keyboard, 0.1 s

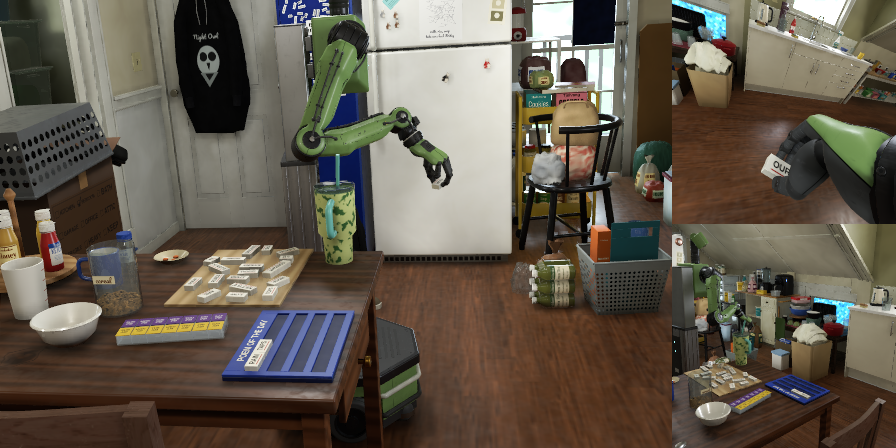R 278 507 2126, 12 97 22, 77 5 -64, 21, tips 15 29 124, 24 65 125, 6 65 125, -10 42 56. Base. Camera 653, -2 28 96, 100 7 0

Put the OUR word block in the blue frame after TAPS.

> x15 B 24 0 -2.5
